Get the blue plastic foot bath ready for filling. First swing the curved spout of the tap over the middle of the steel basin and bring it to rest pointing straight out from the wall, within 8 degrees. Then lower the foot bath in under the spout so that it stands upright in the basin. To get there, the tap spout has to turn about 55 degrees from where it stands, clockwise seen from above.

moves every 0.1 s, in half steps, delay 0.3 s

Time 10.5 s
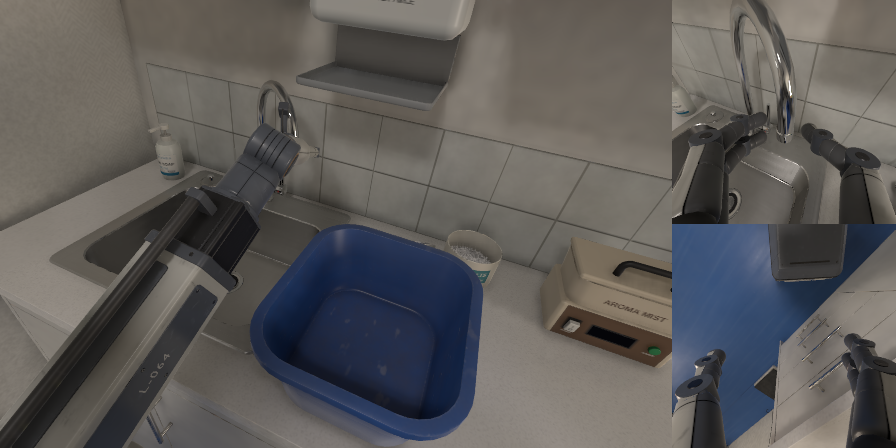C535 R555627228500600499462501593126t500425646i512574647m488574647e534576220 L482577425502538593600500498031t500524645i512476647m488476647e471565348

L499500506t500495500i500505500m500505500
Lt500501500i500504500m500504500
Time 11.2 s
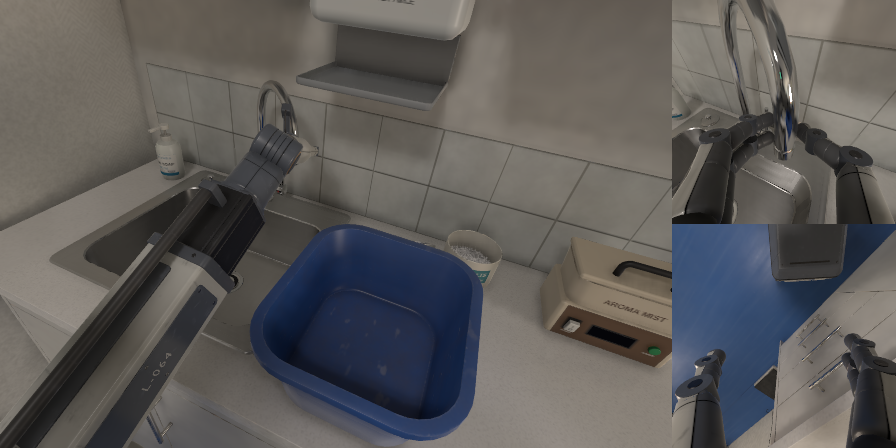C535 R555627228500600499462501593126t500425646i512574647m488574647e534576220 L482579430502538593600500498021t500520645i512482646m488482646e471566353

Li500504499m500509498
hold
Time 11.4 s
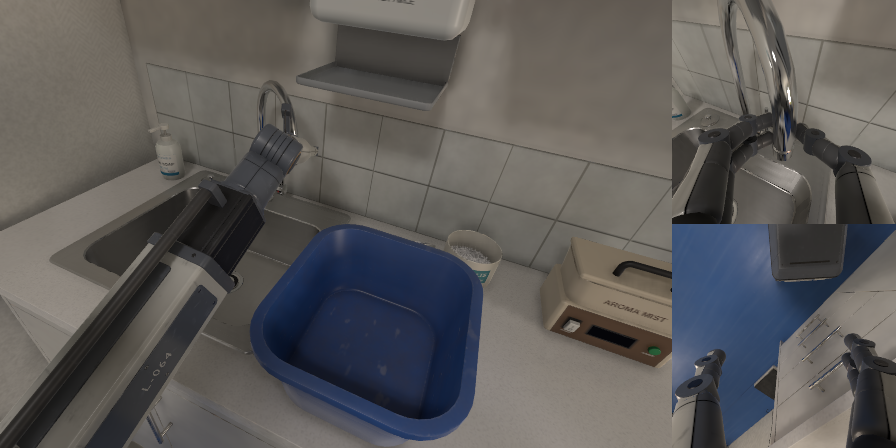C535 R555627228500600499462501593126t500425646i512574647m488574647e534576220 L482579430502538593600500498017t500517644i512484645m488482646e471566353

hold
L493498494500502500500
L486498491
L471496484500502500500
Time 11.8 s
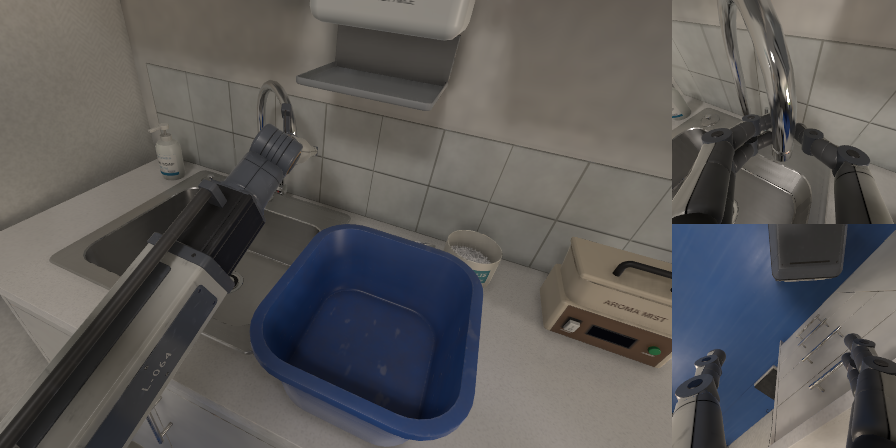C535 R555627228500600499462501593126t500425646i512574647m488574647e534576220 L482579430502538593600500498015t500516644i512486645m488483646e471566353

L457496479500504500500
L444498474500506500500
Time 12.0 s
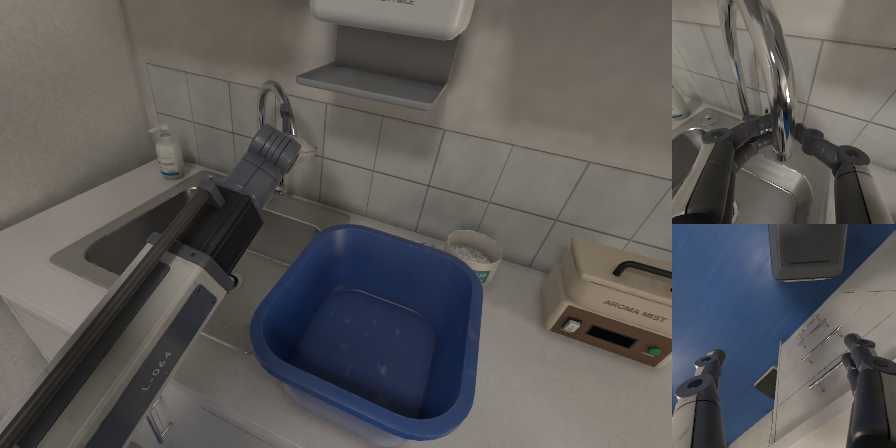C535 R555627228500600499462501593126t500425646i512574647m488574647e534576220 L480579429502538593600500497015t500516644i512486645m488483646e470566352

L432498473500508500500
L427498478500508500500m500510496
